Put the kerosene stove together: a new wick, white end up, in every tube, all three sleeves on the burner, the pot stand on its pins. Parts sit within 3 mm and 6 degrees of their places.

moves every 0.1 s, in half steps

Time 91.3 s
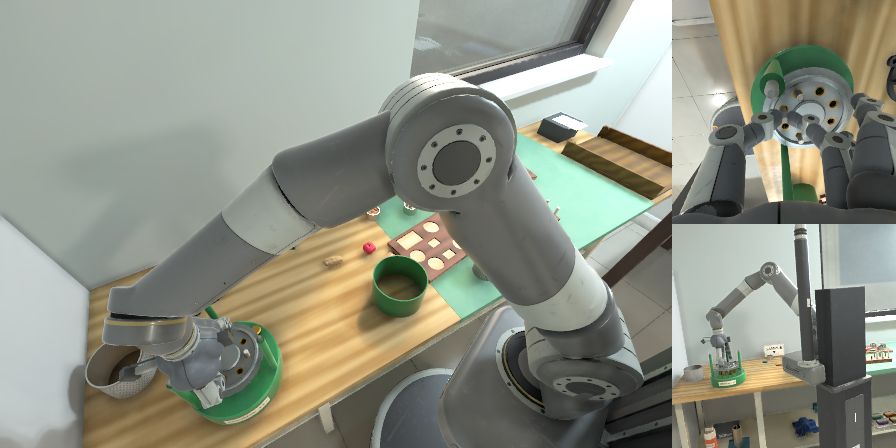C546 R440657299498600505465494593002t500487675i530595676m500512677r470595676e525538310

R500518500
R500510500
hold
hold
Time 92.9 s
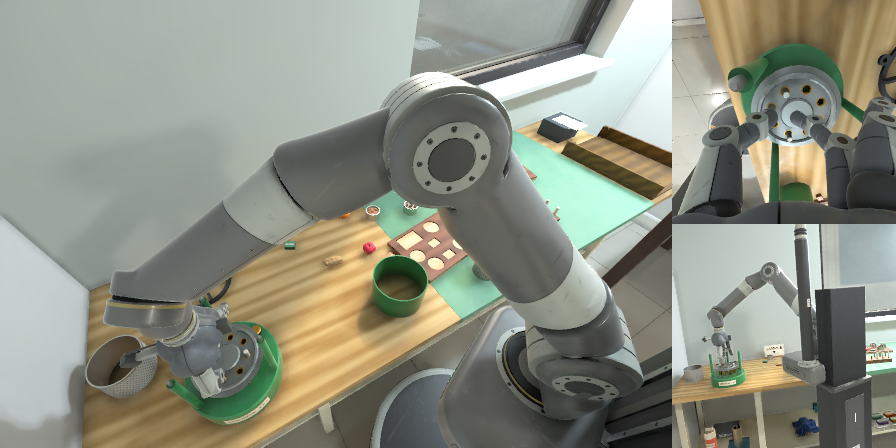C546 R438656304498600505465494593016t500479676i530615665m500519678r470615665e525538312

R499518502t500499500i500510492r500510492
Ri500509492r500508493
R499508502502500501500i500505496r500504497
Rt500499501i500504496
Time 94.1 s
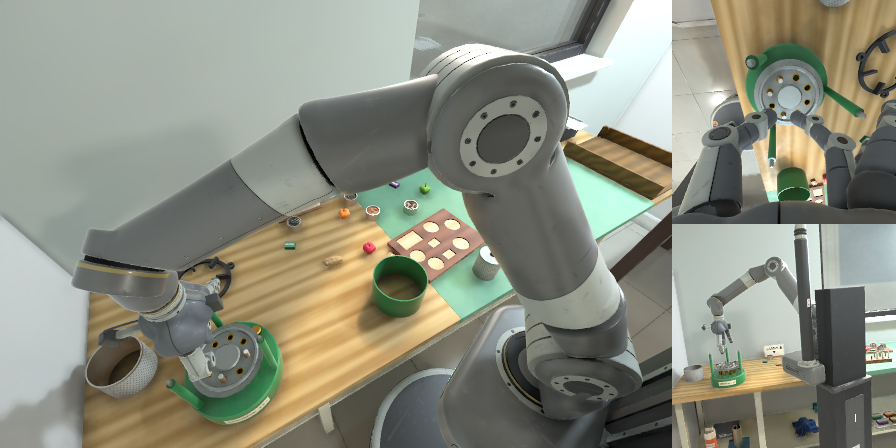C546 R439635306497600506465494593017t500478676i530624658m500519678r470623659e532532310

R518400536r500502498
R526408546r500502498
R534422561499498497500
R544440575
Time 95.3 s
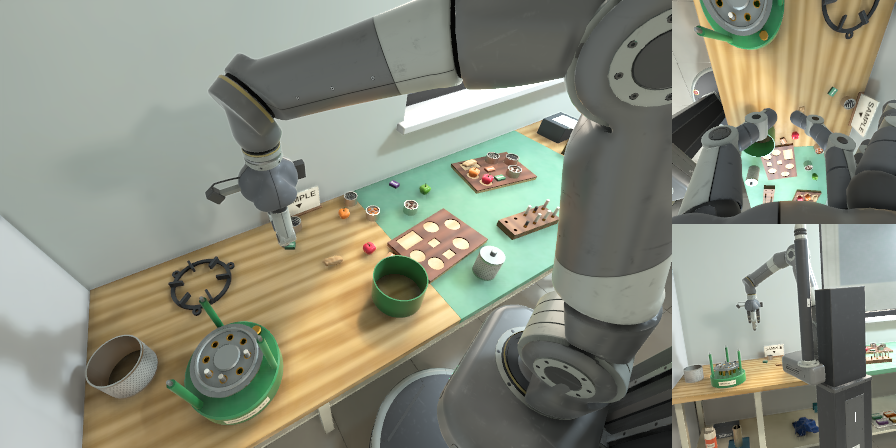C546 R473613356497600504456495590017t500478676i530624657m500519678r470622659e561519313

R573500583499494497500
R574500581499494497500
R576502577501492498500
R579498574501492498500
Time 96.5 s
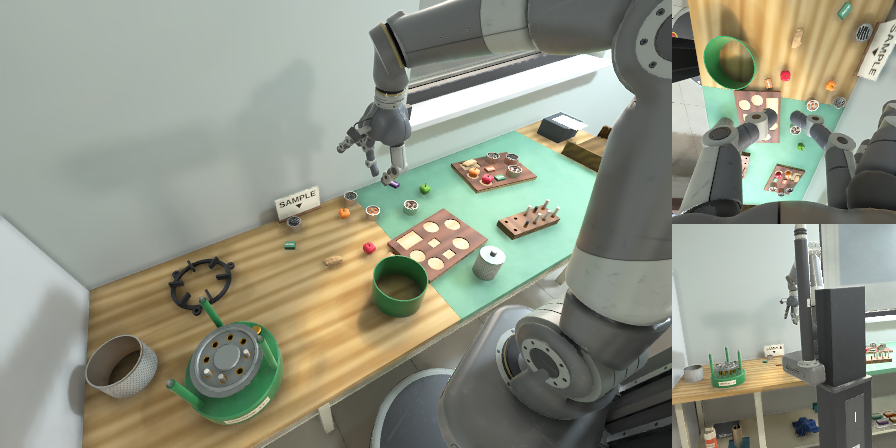C546 R528612402498600502442497581017t500478676i530624657m500519678r470622659e575517316

R597500552501492498500
R599500548501492498500
R599500544501494498500
R601500540501494498500e521502517
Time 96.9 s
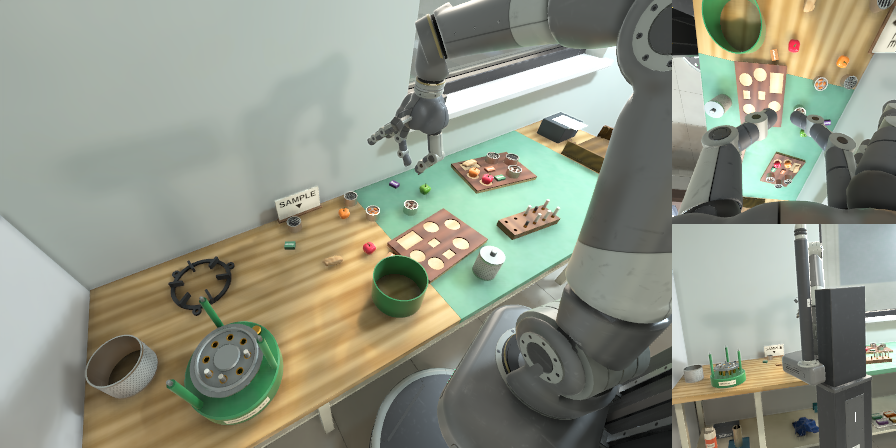C546 R550613412498600502437497578017t500478676i530624657m500519678r470622659e578518319

R602500537499494497500
R603500535498494499500
R603500530500492500500
R604500529501492498500
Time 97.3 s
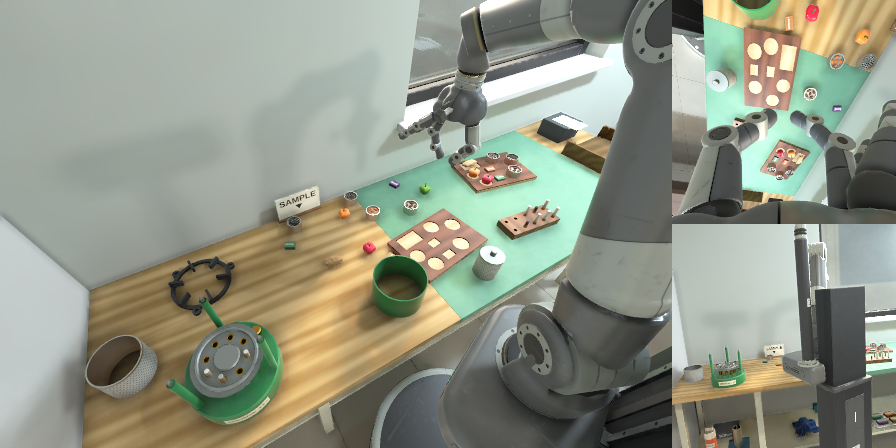C546 R573613419498600501433498574017t500478676i530624657m500519678r470622659e583518323

R606500525501494498500
R607500523499494497500
R607500519499494497500
R607500514500492500500
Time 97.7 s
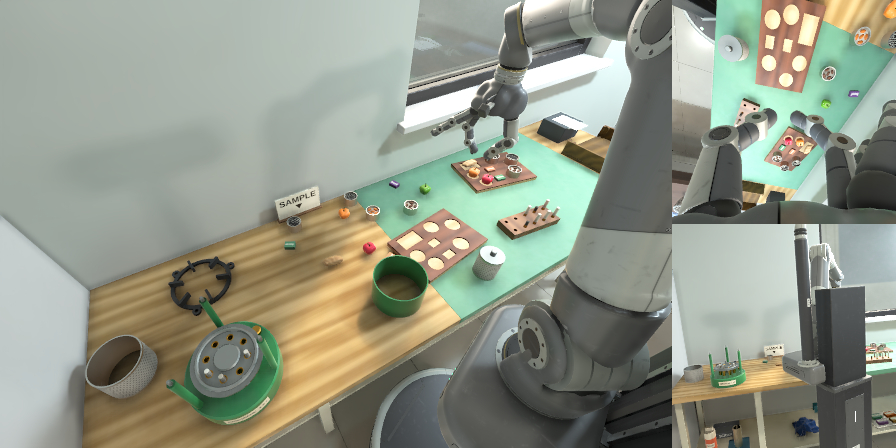C546 R597613424499600501429499570017t500478676i530624657m500519678r470622659e587520327

R607500513500492500500
R608500511499494497500
R607500508499494497500
R608500506501494498500
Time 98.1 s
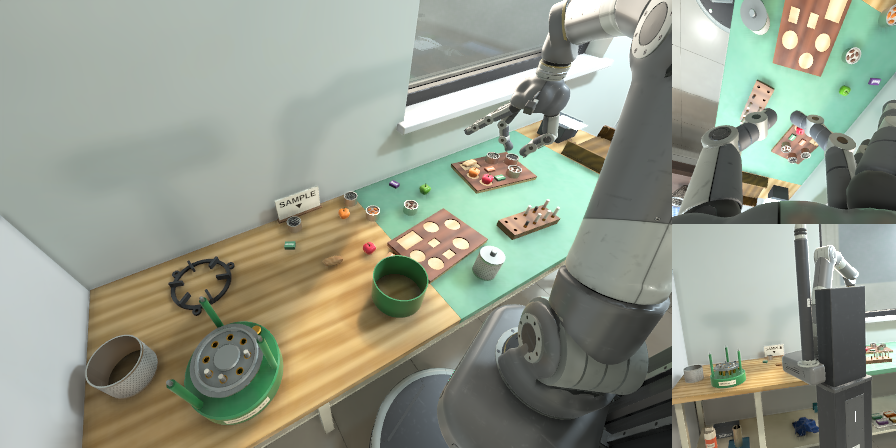C546 R621613426499600500425499566017t500478676i530624657m500519678r470622659e592522333

R610506503501494498500
R606514501500494500500
R597534497498494499500
R589554497
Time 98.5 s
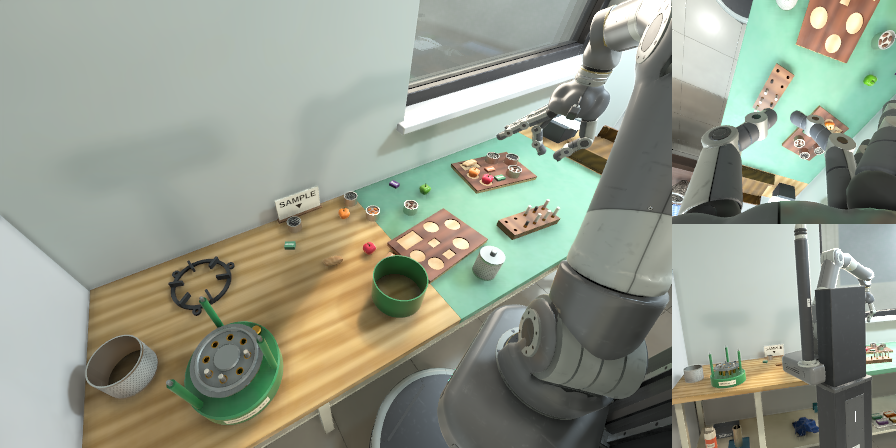C546 R643618426499600499422500563017t500478676i530624657m500519678r470622659e600526339

R572574498501498498500
R559588498501496498500
R545598495
R530604497
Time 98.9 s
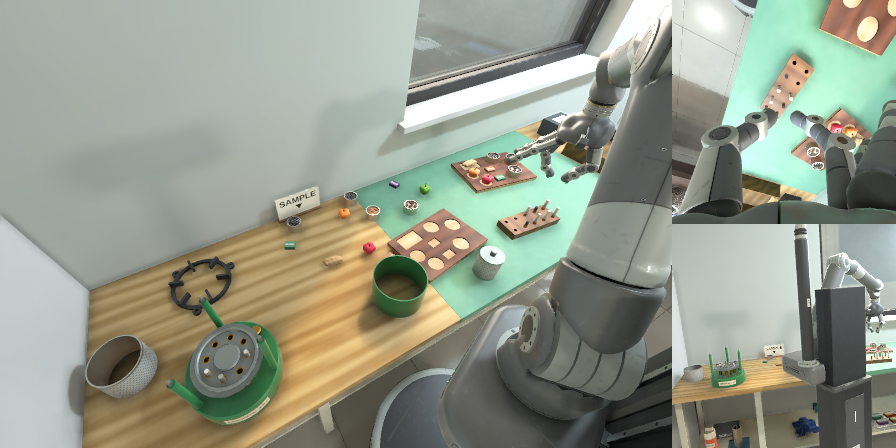C546 R656638425499600499421500561017t500478676i530624657m500519678r470622659e607532347

R520606496
R514604498
R507600499
R502588501
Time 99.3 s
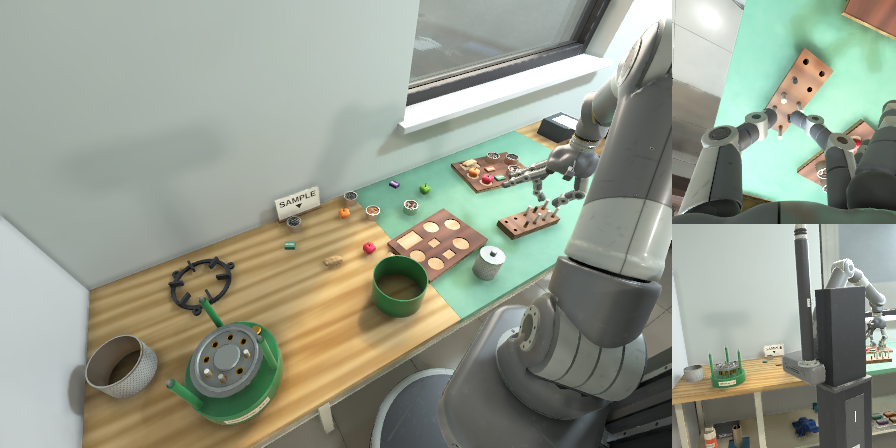C546 R659660425499600499421500561017t500478676i530624657m500519678r470622659e612539355

R500562500
R498536499
R498516499
hold
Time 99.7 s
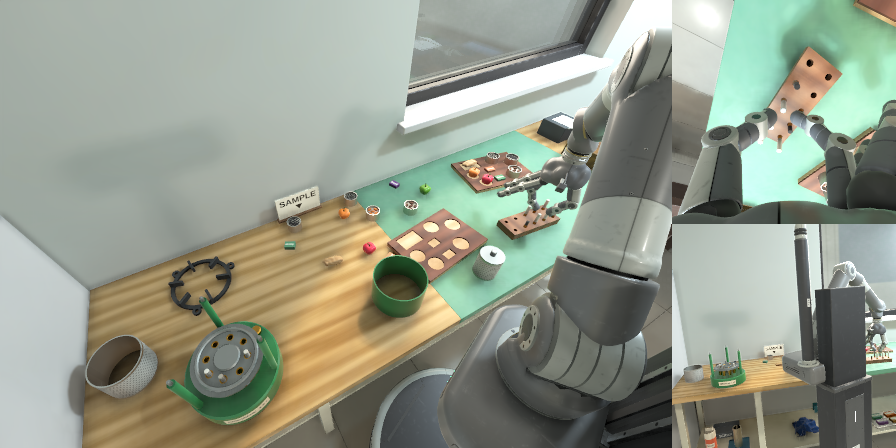C546 R659668425500600499421500561017t500478676i530624657m500519678r470622659e614542358

hold
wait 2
R501508498
R501518498
R501524498
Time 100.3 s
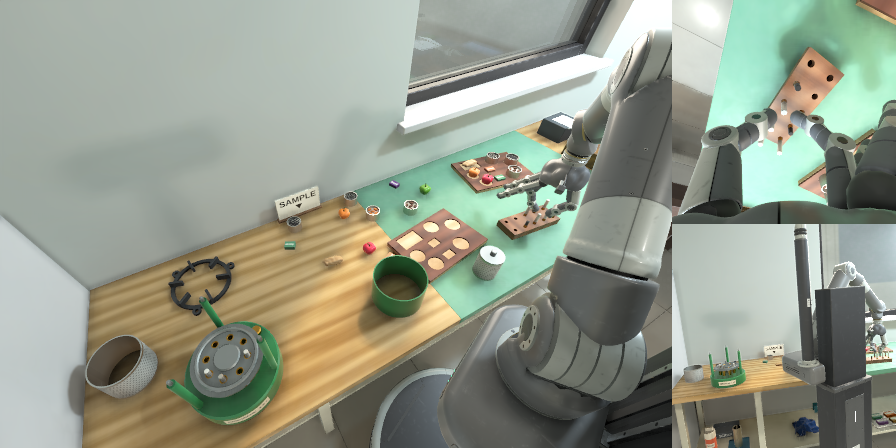C546 R659670425500600499421500561017t500478676i530624657m500519678r470622659e614543359

R501524498
R498518499
R500510500
R500504500
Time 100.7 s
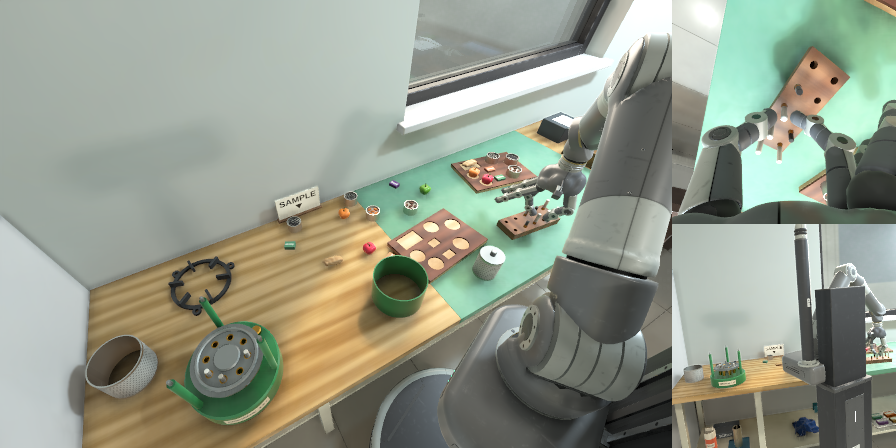C546 R659674425500600499421500561017t500478676i530624657m500519678r470622659e615545360

hold
hold
R500498500502500501500t500505500m500495500r500502498
Rm500494500
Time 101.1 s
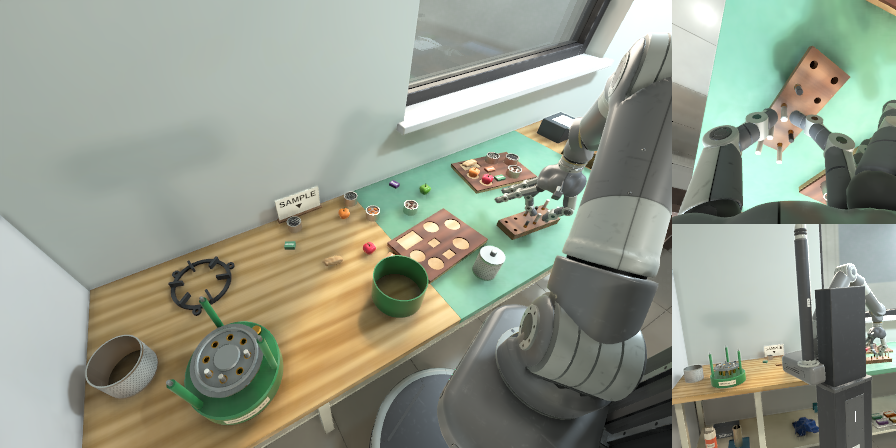C546 R659674425500600500421500561013t500480676i530624657m500517678r470622660e615545360

Rt500505500m500494500
R500500500502500501500t500505500m500494500r500503497
Rt500501500m500498500
R501496498t500504498i500498501m500492497r500502498
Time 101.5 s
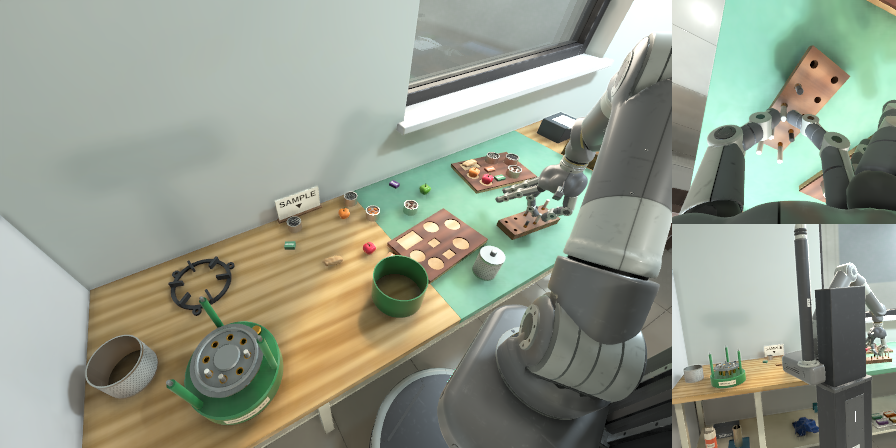C546 R659673425499600501421499561007t500483676i530624657m500513679r470621660e615544359

R500486500t500508496i500493506m500486493r500499501
R500474500t500512495i500492506m500482491r500495504
R500464500i500492506r500493506
R498456499499500502500i500492506m500483492r500492506
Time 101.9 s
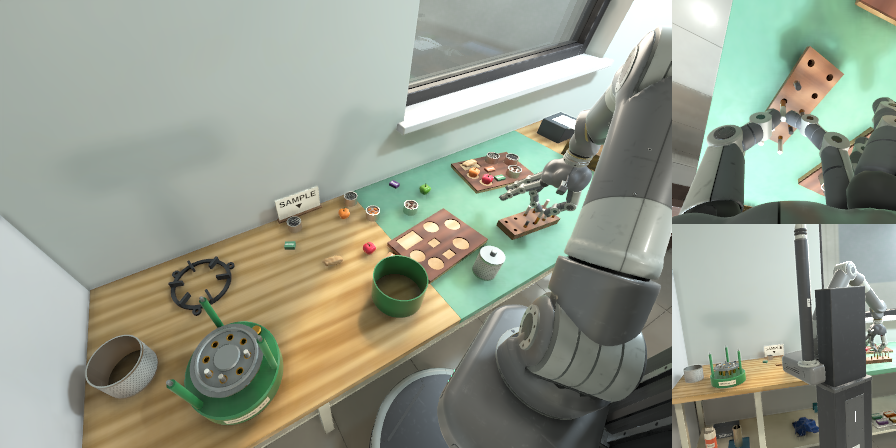C546 R659667425499600501421499561004t500484676i530615664m500512678r470615665e615542357

R493436501i500492505r500493505
R488416501i500492505
R475404501i500492505r500499501
R460402500500500500500i500492505
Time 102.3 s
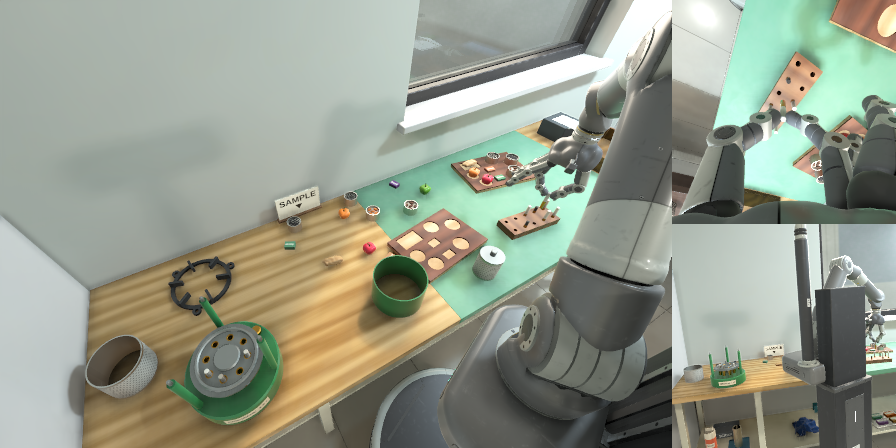C546 R655649425499600501421498561004t500484676i530606670m500512678r470607671e610535351

R444408501i500492504
R428418502i500491504
R414432502497498501500
R404446500
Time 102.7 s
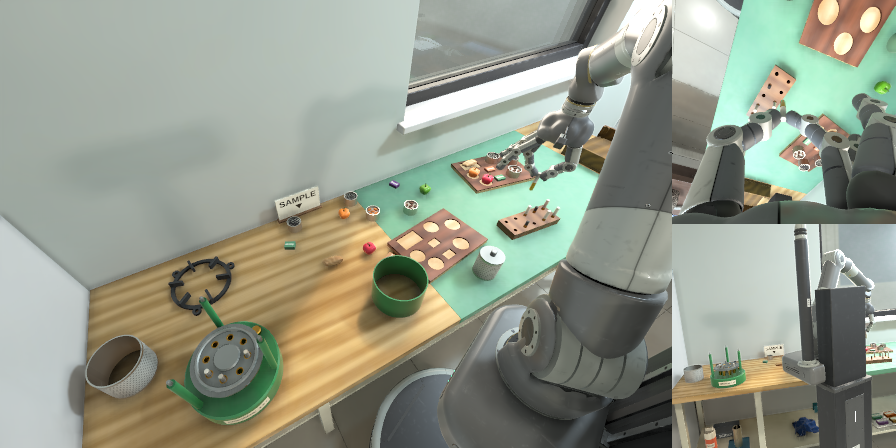C546 R638632425499600501420498561004t500484676i530596675m500512678r470608670e601528342

R399458497499498502500
R394468495
R392478494500498500500i500499501
R391486491500496500500
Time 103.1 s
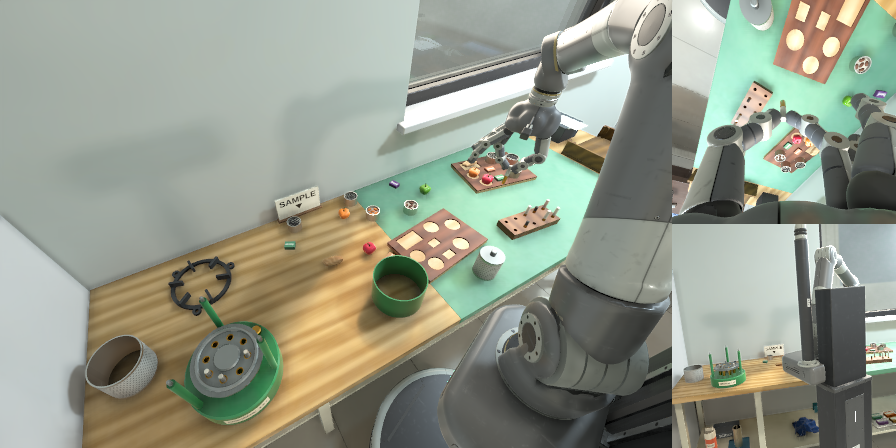C546 R615626424499600501420498559004t500484676i530595675m500512678r470608670e593523334

R391492487499496502500
R393496483499496502500
R391500482
R391500478500496500500
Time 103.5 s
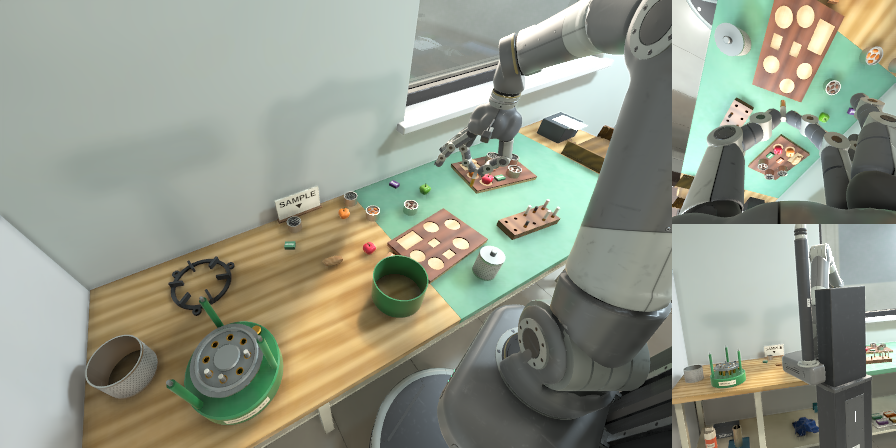C546 R591625420499600501418498557004t500484676i530595676m500512678r470608670e587520328

R392500474499496502500
R393500472499496502500
R394500470
R394500466500496500500
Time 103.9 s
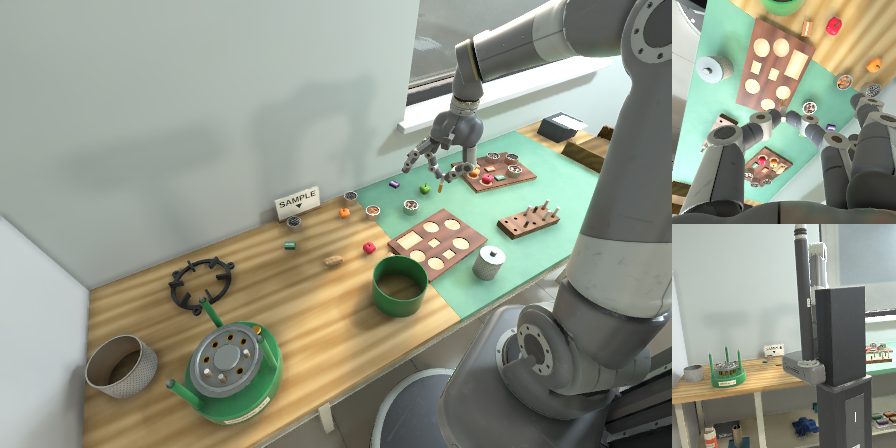C546 R567625414499600501417498555004t500484676i530595676m500512678r470608670e582518323

R396500462
R398498459499496502500
R399500455499496502500
R400500453499496502500
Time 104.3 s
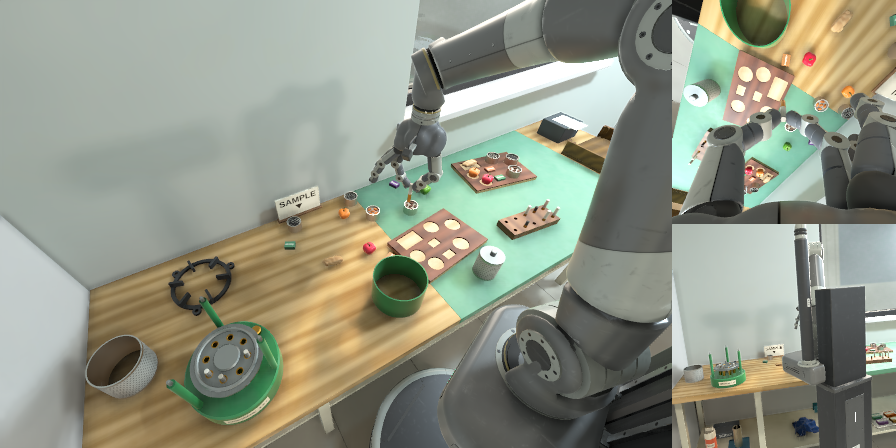C546 R545625404499600501415498553004t500484676i530595676m500512678r470608670e579518319

R402500450499496502500
R404500446500496500500
R406500443500496500500
R406500441499496502500
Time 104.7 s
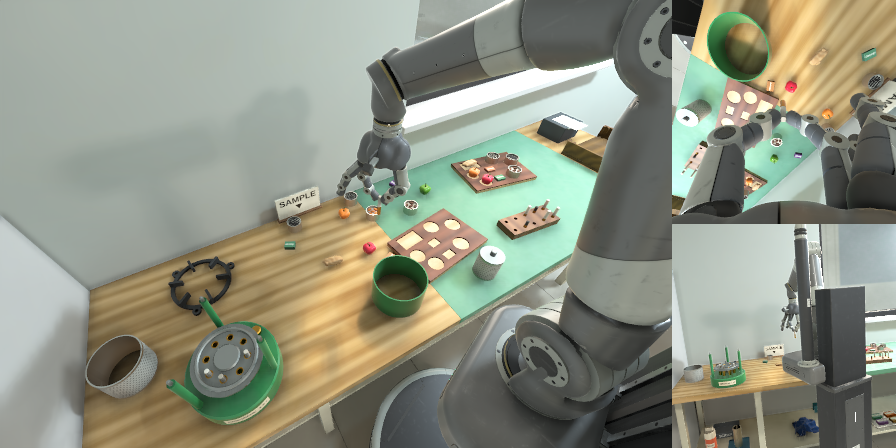C546 R523625392499600501414498550004t500484676i530595676m500512678r470608670e575517316

R410500438499496502500
R412500435
R414498431499496502500
R415498427
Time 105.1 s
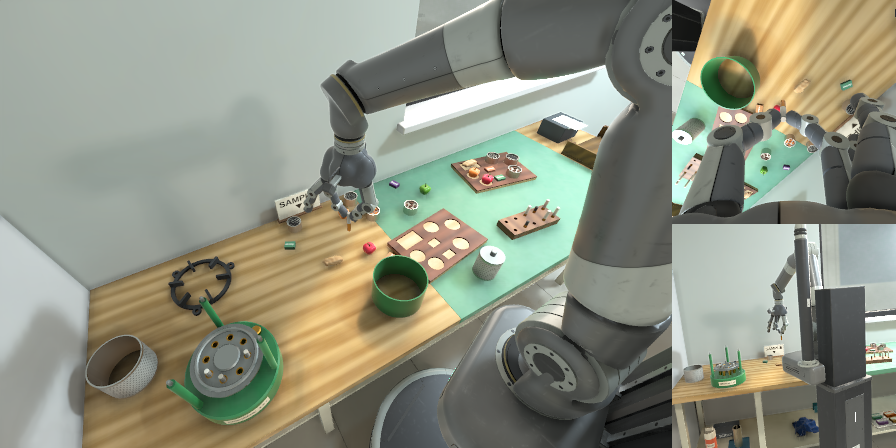C546 R504625378498600501412498548004t500484676i530595676m500512678r470608670e572517314

R420500427499496502500
R421500426500496500500
R422500422500496500500e483504503
R424500418499496502500
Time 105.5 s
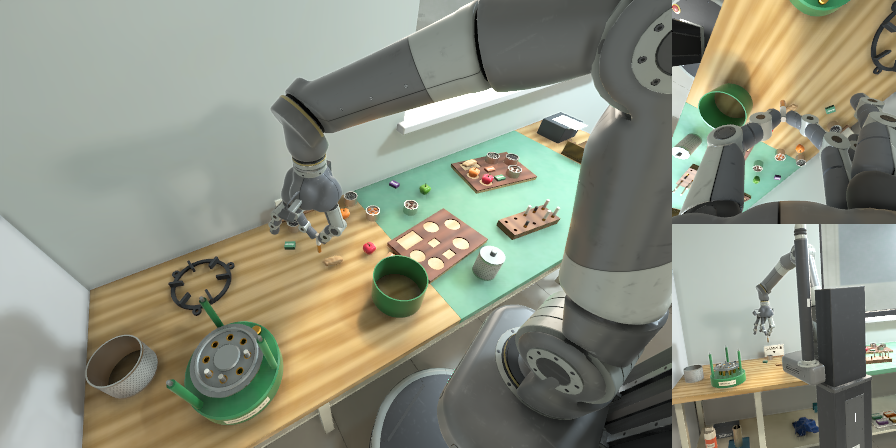C546 R486625360499600501411498546004t500484676i530595676m500512678r470608670e567518314

R429500418499496502500
R429500414
R431502413499498502500
R434504412499496502500
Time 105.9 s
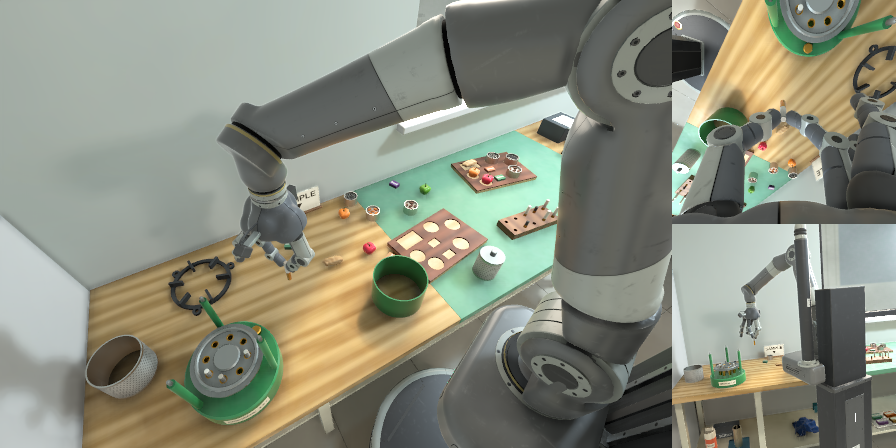C546 R473625344498600501410498544004t500484676i530595676m500512678r470608670e561520314

R437508411
R439514410
R442520409500498500500
R445526408
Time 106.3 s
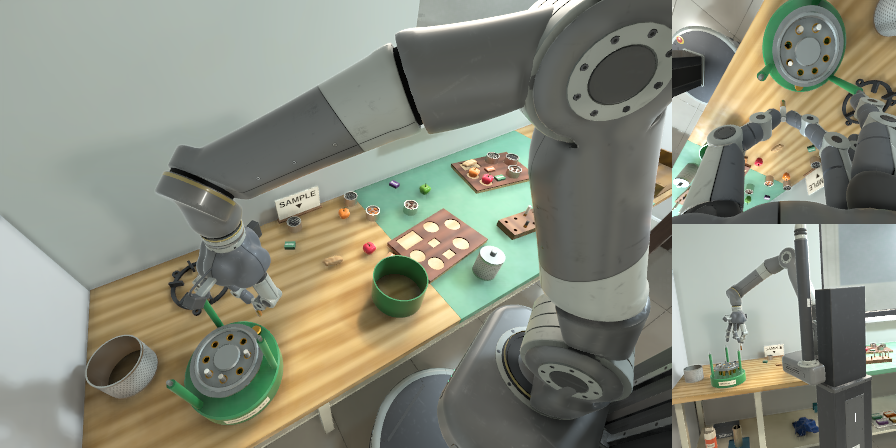C546 R458629321499600501409498542004t500484676i530595676m500512678r470608670e552523314

R448538410
R454548417
R465562436
R477568455
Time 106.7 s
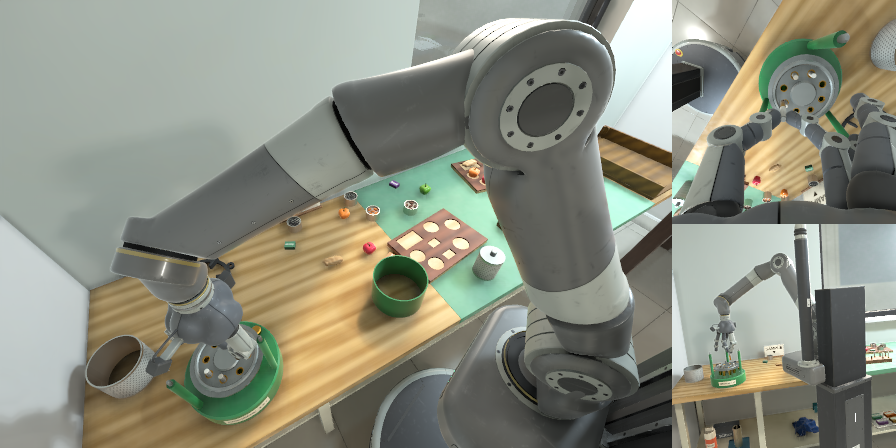C546 R448641305499600501409498542004t500484676i530595676m500512678r470608670e539528313

R489554477
R497534492
R502516501
hold
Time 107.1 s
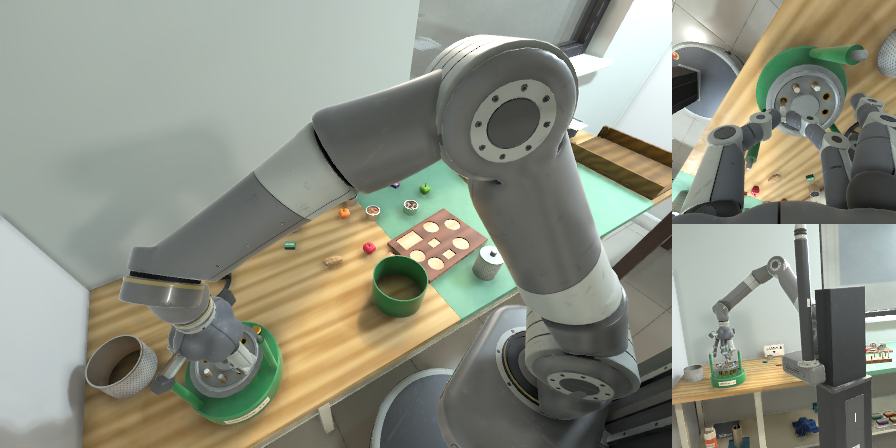C546 R447647303498600501409498542004t500484676i530595676m500512678r470608670e535531313

hold
hold
R500500500
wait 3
R499504502t500518491i500503499m500473486r500501499
R498508504t500527486m500462477
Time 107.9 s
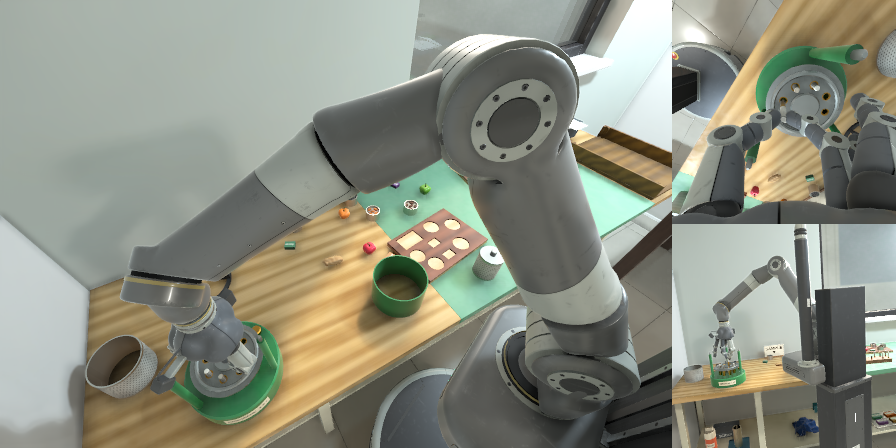C546 R447648303498600501409498542003t500485675i530596676m500512678r470608670e535531313

R498510504i500501500m500461476r500499500
R499510502i500498501r500496502
R500514500r500494503
R500518500r500493504
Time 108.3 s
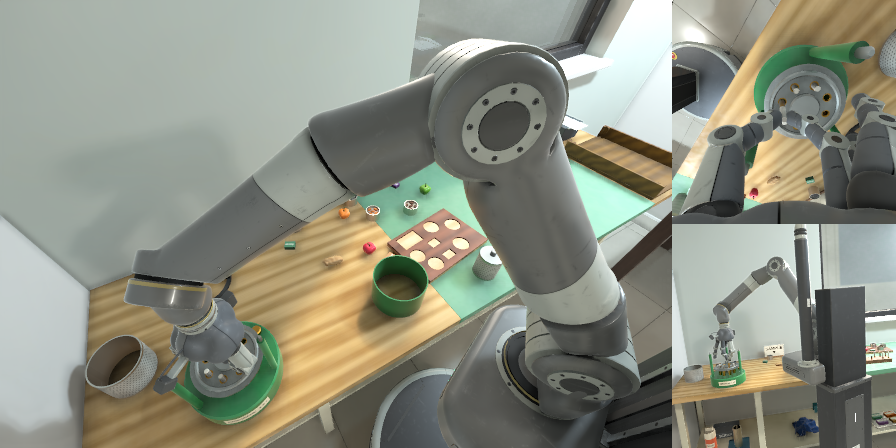C546 R447650304498600501409498542002t500486675i530596676m500512678r470605672e534532314

R502522501i500499500m500460475r500494503
R503526499i500499500r500494503
R501532498
R501532498r500496502
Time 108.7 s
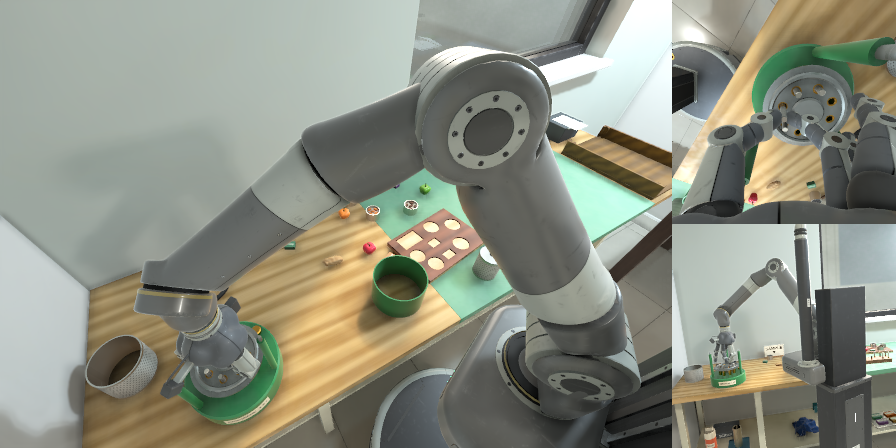C546 R447656304498600501409498542002t500486675i530595676m500512678r470598675e531534314

R500526500
R502518501
R500510500
hold
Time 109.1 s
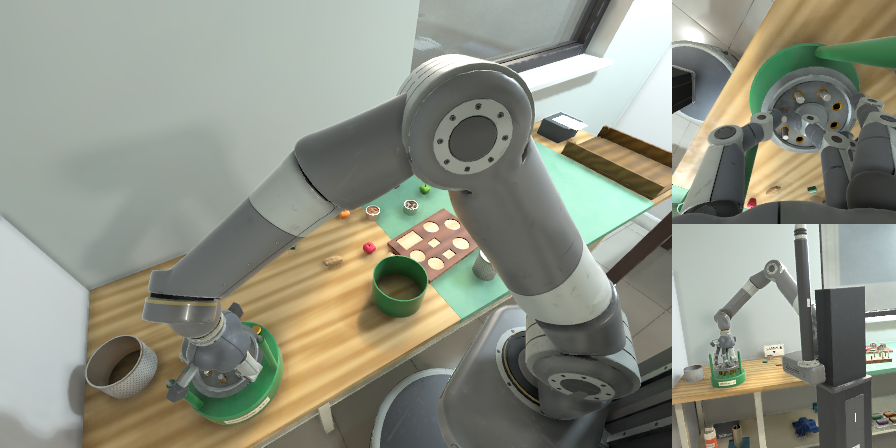C546 R447660304498600501409498542002t500486675i530595676m500512678r470596676e529535314

hold
Rt500513494m500478490
R500500500t500499500m500499500
R500498500t500498500m500501500
R501496498t500497500m500502500
R500488500t500496500m500503499
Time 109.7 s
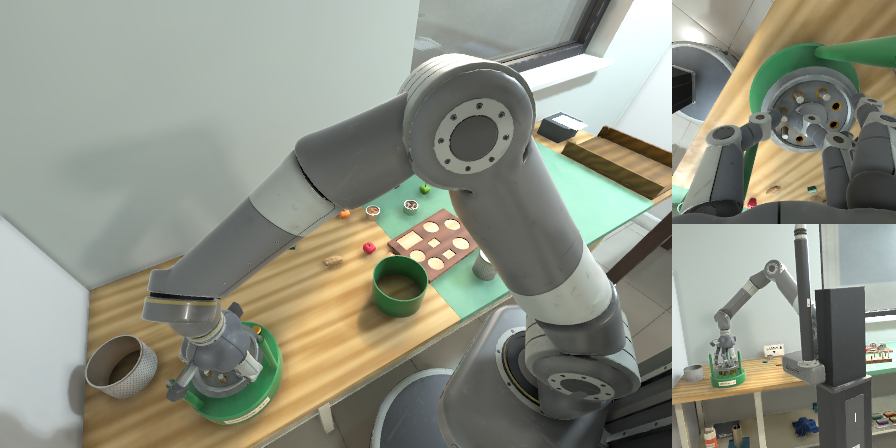C546 R447659304498600501409498542008t500483675i530595676m500515678r470595676e530535314

R497478501t500496500m500503499e508496506
R491476505t500497500
R485482508i500514493m500503500r500513493
R480492508t500499501i500520489r500517490
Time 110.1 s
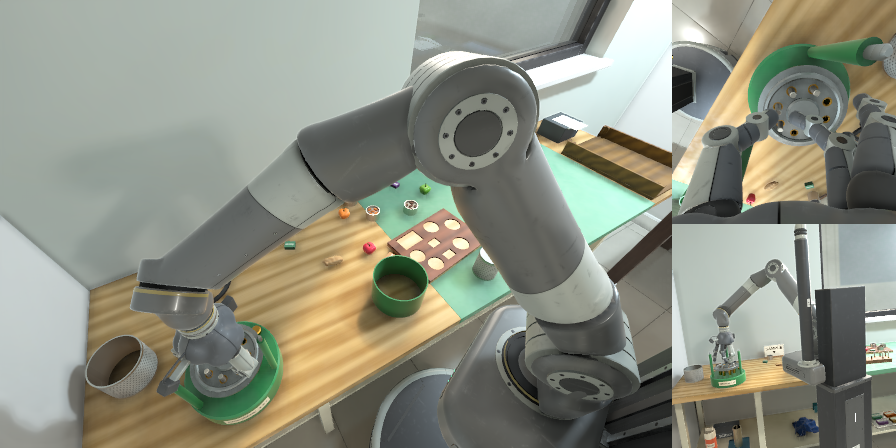C546 R445655305498600501409498542014t500480675i530602673m500518678r470602673e530535315

R482500509t500499501i500520488r500516490
R488512507i500516489r500516489
R496522503i500511491r500513490
R500518500r500509493
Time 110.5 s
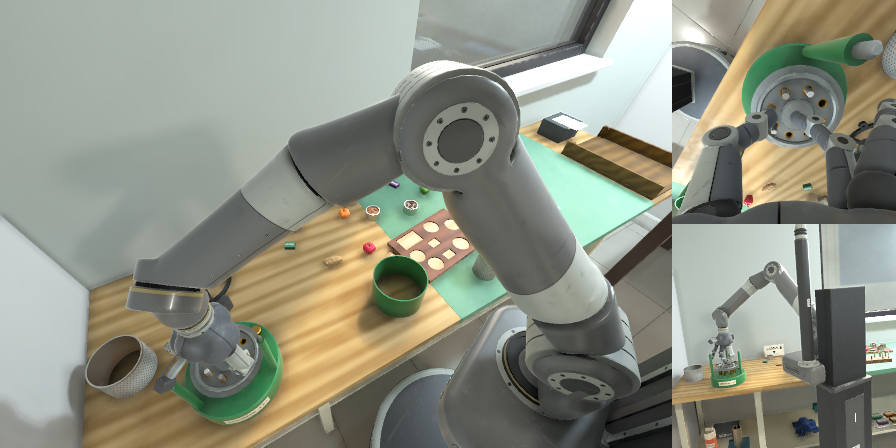C546 R443657306498600501409498542016t500479676i530622660m500519678r470621660e528537316

hold
Rr500504496
Rr500502498
R497506501t500499501
R497492501r500502498
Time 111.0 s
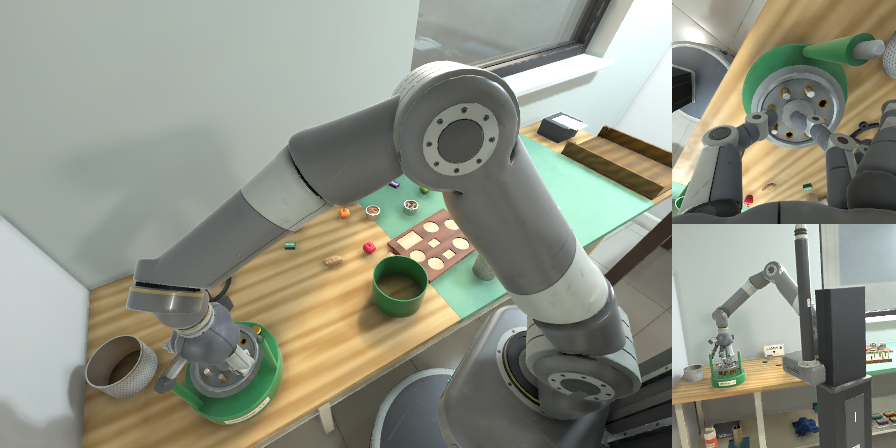C546 R443657305499600501409499542016t500479676i530623658m500519678r470621660e528537316

R497470501
R501434503
R505408504r500505496
R505396507i500501499
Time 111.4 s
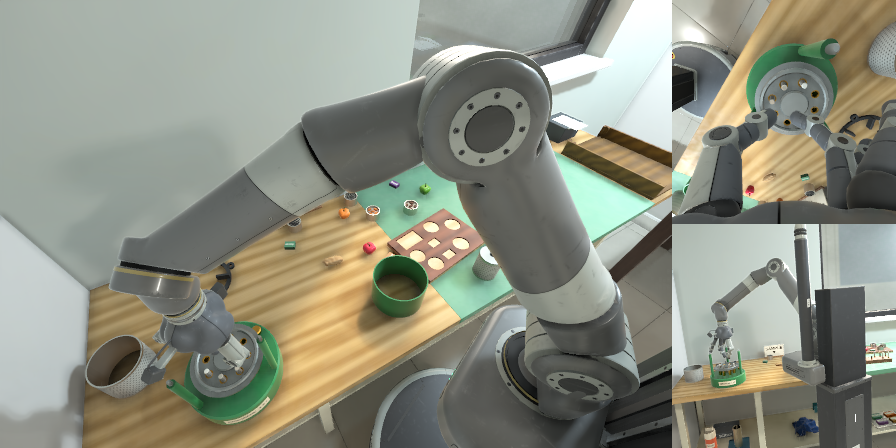C546 R443644306498600501409498542017t500478676i530623658m500519678r470621660e533532314

R505394512r500503497
R511392519
R514394527
R519400538
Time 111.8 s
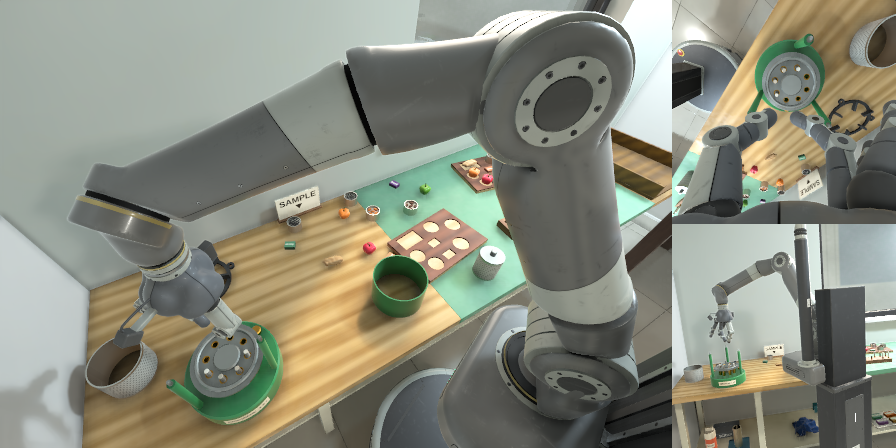C546 R445620310497600501409497542017t500478676i530624657m500519678r470624657e543526312

R526410551498498499500
R535426566
R544442579501498498500
R550466589501498498500
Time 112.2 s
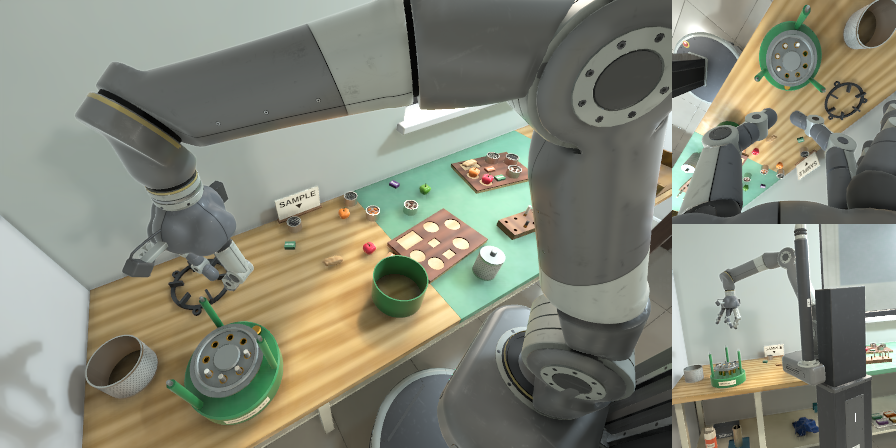C546 R453604324497600500409497541017t500478676i530624657m500519678r470624657e552522312

R555486592501496498500
R559498593
R562500593501496498500
R563500589499496497500
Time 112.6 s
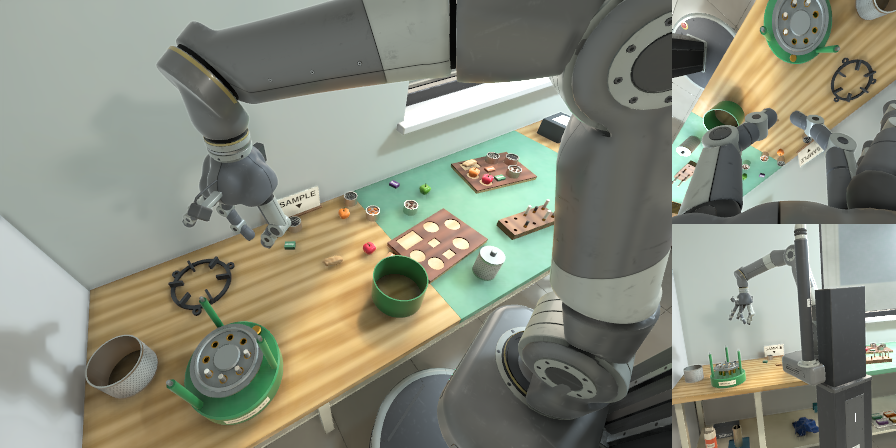C546 R465602344497600500407497538017t500478676i530624657m500519678r470624657e560520313

R566500588501496498500
R567500586501496498500
R570500584501496498500
R571500582500496500500
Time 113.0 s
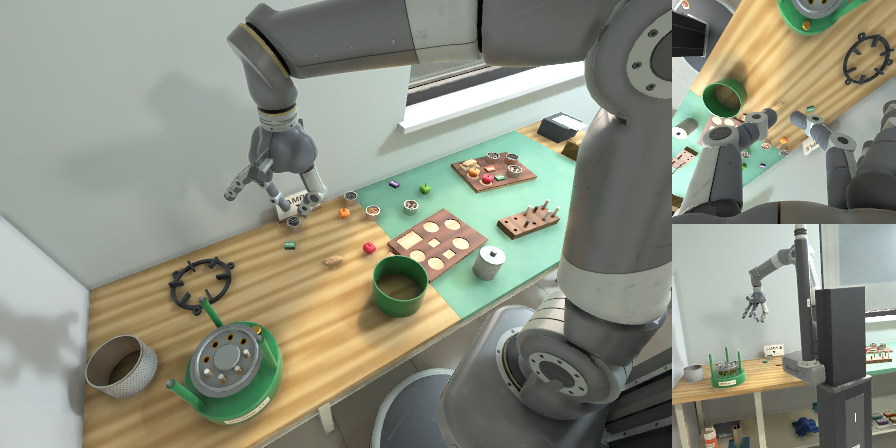C546 R480602363498600500406498535017t500478676i530624657m500519678r470624657e566518314

R576500582500494500500
R577500580
R578500578501496498500
R579500574501496498500
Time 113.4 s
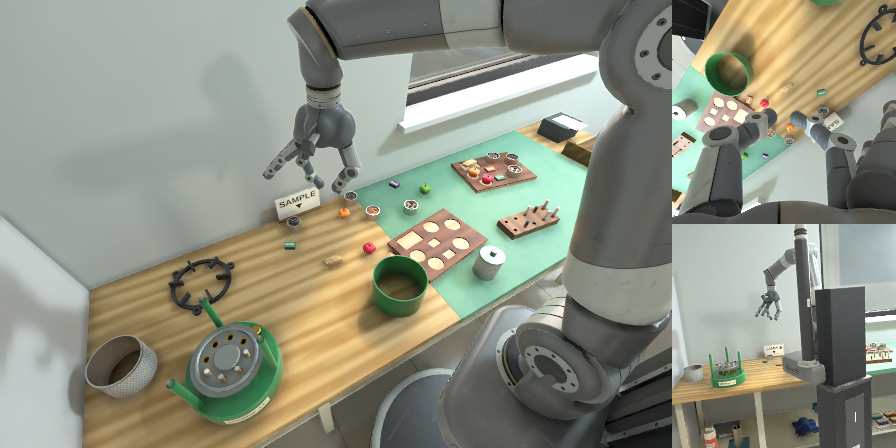C546 R497602381498600500405498531017t500478676i530624657m500519678r470624657e571518315

R584500570501496498500
R587500567501496498500
R588500565501494498500
R587500563
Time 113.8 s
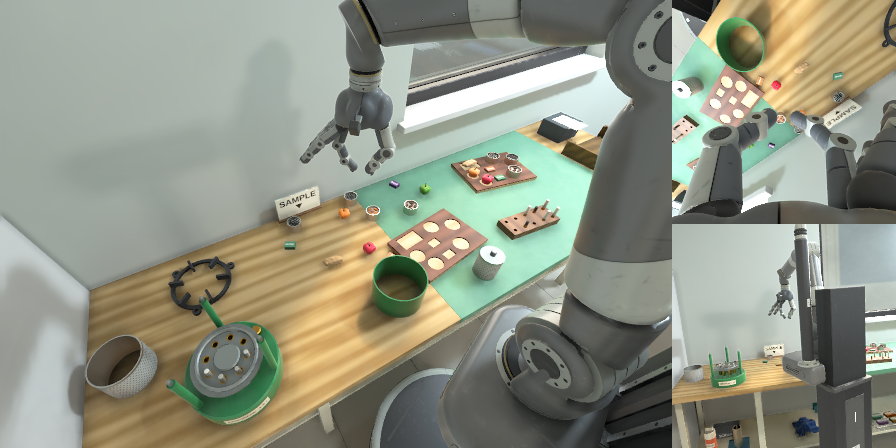C546 R516602396498600500404498527017t500478676i530624657m500519678r470624657e574518317

R590500562501496498500
R594500559501496498500
R593500555500496500500
R595500551500496500500
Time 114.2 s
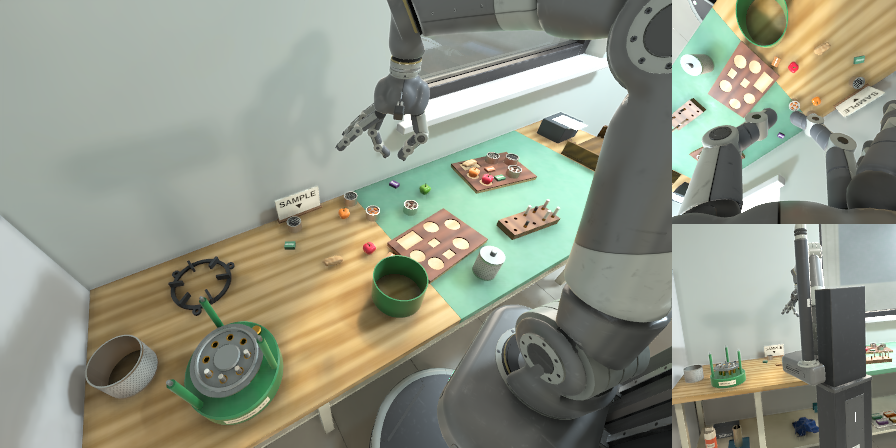C546 R536602409498600500403498524017t500478676i530624657m500519678r470624657e577518320

R599500548501494498500
R601500545e522504520
R601500543501496498500
R603498539501496498500
